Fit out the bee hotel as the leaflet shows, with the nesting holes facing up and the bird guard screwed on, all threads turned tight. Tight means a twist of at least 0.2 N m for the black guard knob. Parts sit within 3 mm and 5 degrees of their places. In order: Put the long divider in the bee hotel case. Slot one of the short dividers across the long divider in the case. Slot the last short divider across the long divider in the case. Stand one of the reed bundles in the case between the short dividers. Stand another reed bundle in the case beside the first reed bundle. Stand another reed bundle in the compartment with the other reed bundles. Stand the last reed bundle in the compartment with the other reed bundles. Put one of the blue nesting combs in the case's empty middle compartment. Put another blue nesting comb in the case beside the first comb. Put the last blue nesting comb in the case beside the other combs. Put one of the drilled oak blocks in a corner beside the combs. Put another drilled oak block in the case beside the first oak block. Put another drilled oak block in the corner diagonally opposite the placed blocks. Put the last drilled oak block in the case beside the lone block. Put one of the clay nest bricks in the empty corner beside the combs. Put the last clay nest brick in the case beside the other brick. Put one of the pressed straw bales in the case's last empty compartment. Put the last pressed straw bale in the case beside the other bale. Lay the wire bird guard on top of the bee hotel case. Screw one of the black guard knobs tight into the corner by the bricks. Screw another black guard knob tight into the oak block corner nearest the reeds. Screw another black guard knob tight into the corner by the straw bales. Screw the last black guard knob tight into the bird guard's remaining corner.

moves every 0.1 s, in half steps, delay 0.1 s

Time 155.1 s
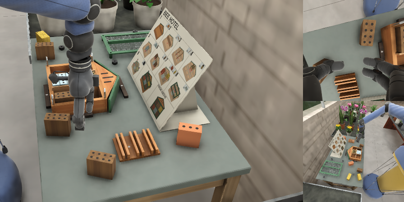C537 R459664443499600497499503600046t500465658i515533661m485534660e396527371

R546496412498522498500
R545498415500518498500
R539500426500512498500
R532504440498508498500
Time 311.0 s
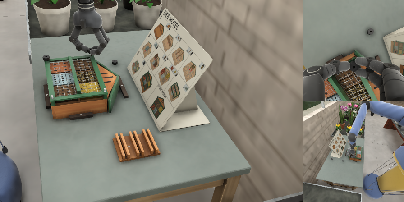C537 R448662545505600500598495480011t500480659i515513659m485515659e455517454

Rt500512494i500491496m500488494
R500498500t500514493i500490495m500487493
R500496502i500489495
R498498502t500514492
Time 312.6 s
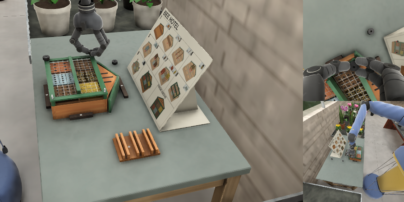C537 R448664545505600500598495480011t500480659i515514659m485515659e455518454

R496500501i500492496
R496500501t500510495m500489494
R498500500500500502500
R498502500t500512494i500490495m500488493
Rt500513493i500489494m500487492
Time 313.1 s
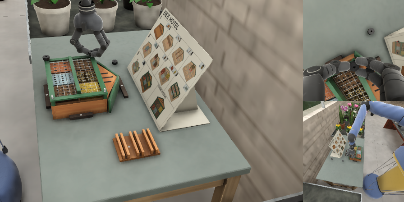C537 R449665545504600500598496480011t500481658i515514660m485515660e455519454

R498502500t500514493m500486492
R498502500498500500500
R498502500498500502500m500487493
R498500500
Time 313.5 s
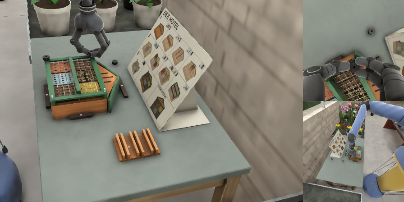C537 R449665545503600500598497480011t500481658i515513659m485515659e455519455

hold
hold
R498496500
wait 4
R498498500500520500500
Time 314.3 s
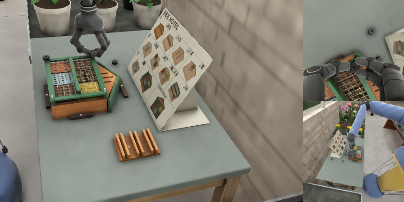C537 R449665545503600500598497480011t500481658i515513659m485515659e455519454

R498498500500542500500t500512495i500491496m500488494
R498498500500566500500t500509496i500493497m500490495
R498498500500586500500
R498500500500596500500
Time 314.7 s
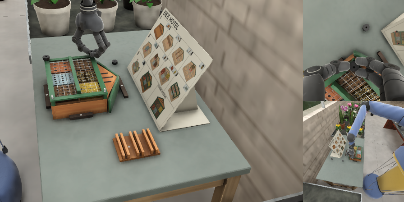C537 R449665546502600500588498453011t500481658i515513659m485515659e455521453

R498500498502598500500m500491495
R496500499502596500500e497512486
R496500499500596502500
R496498499500596502500
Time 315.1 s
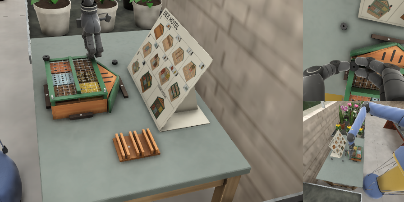C537 R449665546502600500535499406011t500480658i515513659m485515659e454525451

R496500499500596500500
R493500497500596500500t500509496i500494497m500491496e495522485
R493500497500598500500
R494500499500596500500
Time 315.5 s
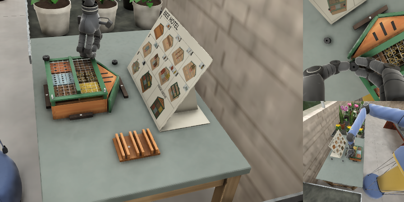C537 R449665545500600500464500407012t500480659i515513659m485515659e453529448

R494500499500596500500e495520485
R494500499500596502500
R492500500500596502500e494516483
R492500500500596500500e495516485
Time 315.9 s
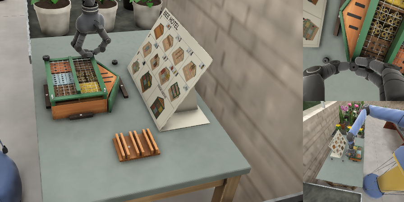C537 R449665545499600501411500454012t500480659i515513659m485514659e452533446

R492500500500596500500e494522489
R492500500500598500500e493524485
R492500502502596500500e493520487
R492500502502594500500e494518491
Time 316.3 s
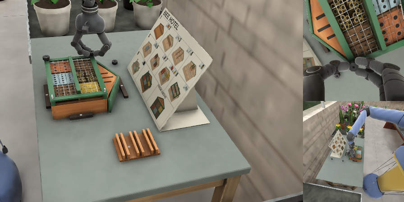C537 R449665545500600502403500525012t500480659i515513659m485514659e451537443

R492500502500596502500e494520493
R492500502500598502500e494520493
R492500502500596500500e496516491
R494500501502594500500e494518493
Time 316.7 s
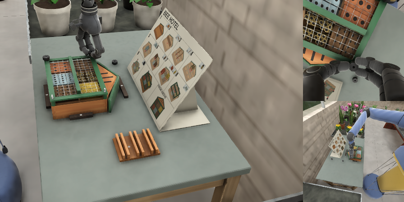C537 R449665545501600502444498583012t500480659i515513659m485515659e450540442

R494500501502596500500
R494500501500596500500
R494500501500598500500e497514497
R495500503500596500500
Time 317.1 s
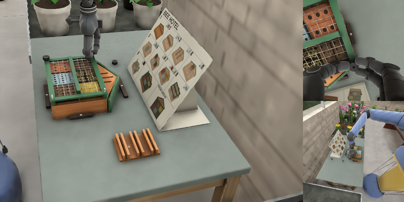C537 R449665545502600502513497599012t500480658i515513659m485515660e449544441

R495500503500594500500
R495500503502596500500e495516497
R496500501502598500500
R496500501500594500500
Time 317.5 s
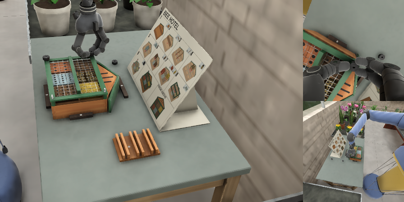C537 R449665545503600501575497566012t500480658i515513659m485515660e449546441

R496500501500564500500
Re499502496
hold
R496500501500500500500
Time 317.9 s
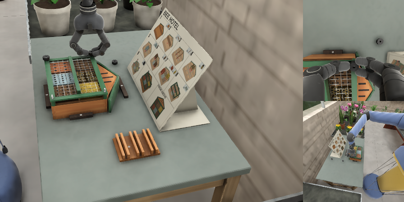C537 R449665546503600501597497524012t500480658i515513659m485515660e448548441

hold
Rt500507497i500495498m500492496
R496500501500496500500t500503499i500498499m500497498e500496500
R496498501500490500500t500499500i500501500m500501500e503486503
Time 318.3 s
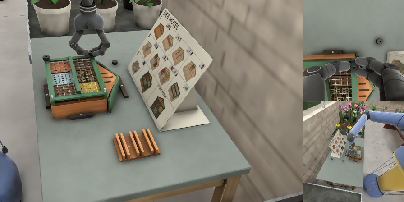C537 R449665546503600501597497524012t500480658i515514659m485515660e449548441

R496498501500476498500t500498500i500502500m500502500e507470503
R496498501500458498500t500497500i500503500m500503500
R496498501500434500500t500496500i500504500m500504500
R496498501500414500500t500494501i500508500m500507500e499490496
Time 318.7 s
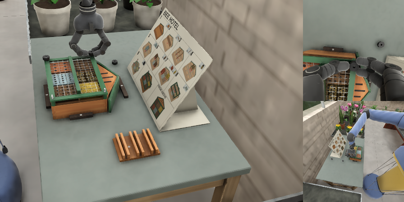C537 R449665545503600501592497540016t500478659i515516659m485517660e450543443

R496498501500406500500t500497500i500509500m500507500
R496496501500406500500t500499500i500506500m500506500e502482500
R498496498498404498500i500502500m500502500
R498494502500404498500t500501500i500499501m500499501
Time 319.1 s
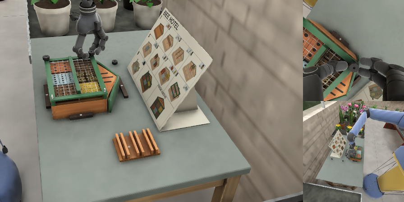C537 R448665545502600502547497588029t500474659i515525659m485524660e450540442

R498496500500404500500m500499500
R498496500498404500500m500499500e503486503
R498498500498404498500
R498498502500404498500e504482507
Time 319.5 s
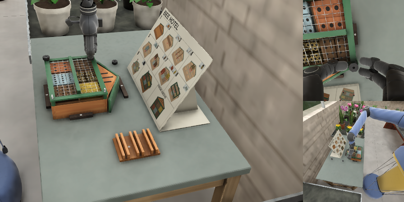C537 R448665545501600502476498597027t500474659i515524660m485524660e451537443

R498496502500404500500
R498496500498404500500
R496498501498406498500
R498496500500410498500
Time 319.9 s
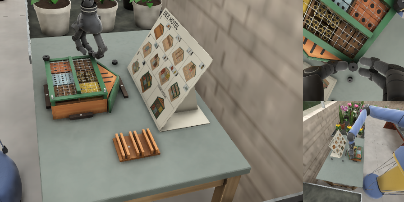C537 R448665545500600502418499557027t500475659i515524660m485524660e452534445

R498496500500410498500
R498496500500408498500
R498498502498406500500
R498498502498406500500
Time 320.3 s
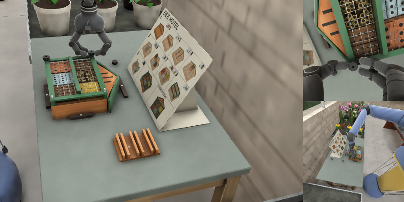C537 R449665545501600501400501492027t500474659i515524660m485524660e452532446

R498496502500404498500e503482505
R496496501500404498500
R496496501500404498500
R497496503500406498500e504482507
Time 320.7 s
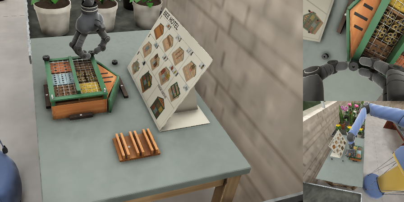C537 R449665545501600500431501428027t500475659i515524660m485524660e453528448

R496496501500404498500
R496496501498404500500
R497496503498406500500e504482509
R496498501500404500500
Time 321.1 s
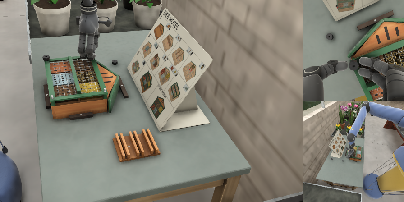C537 R449665545501600500495500400027t500475659i515524660m485524660e454524451

R496498501500404498500
R496500501500404498500e502484510
R498494500500404498500
R496494501500404500500
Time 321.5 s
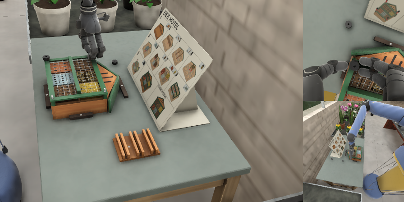C537 R448665545502600500563499422027t500475659i515524660m485524660e455520454

R498494500500404500500e501476506
R498498498500422500500
R498496502500460500500
hold
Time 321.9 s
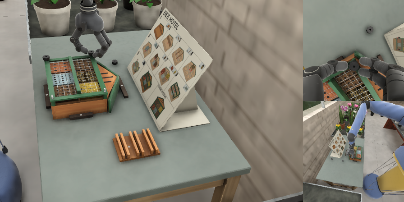C537 R448664545502600501598499478027t500475659i515524660m485524660e455515455

hold
hold
R496498501500502500500t500505500i500495500m500495500
R496500501500506500500
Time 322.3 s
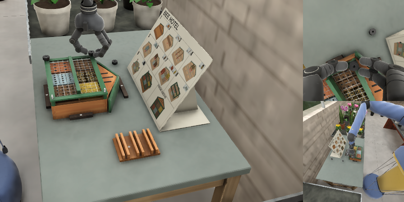C537 R448665545501600501598499483027t500475659i515524660m485524660e455515456

R496500501500516500500i500495500m500495500
R496498501500528500500t500503500i500494500m500495500
R498496500500556500500t500498500m500495500
R498498500500584500500t500501498i500498498m500498499e497520488
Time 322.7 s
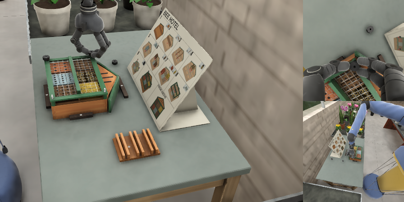C537 R448665545501600501594499466016t500479659i515517661m485518660e455516455

R496498501500594500500t500507495i500495496m500495496
R496498501500596500500t500513493i500491494m500491494
R496496501500598500500t500511494
R496496499500598500500t500511495i500490496m500490497e497520486
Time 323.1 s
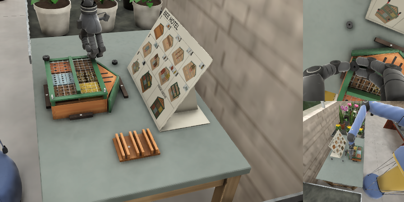C537 R449665546501600501549500413012t500481657i515515659m485516658e454521453

R496496499500598500500m500491497
R496496499502598500500t500510495m500492497e495518487
R496496499502598500500t500509496i500492496m500493497
R494496499500598500500t500508496m500494497
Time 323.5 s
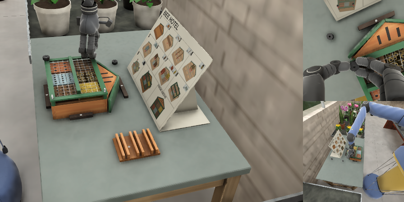C537 R449665546501600501478501403012t500481658i515515659m485515659e454525450

R493496497500598500500i500494497m500495498e496522489
R494496499500598500500t500507496
R494496499500598500500m500496498
R494496499502598500500t500507497i500495498e495516485
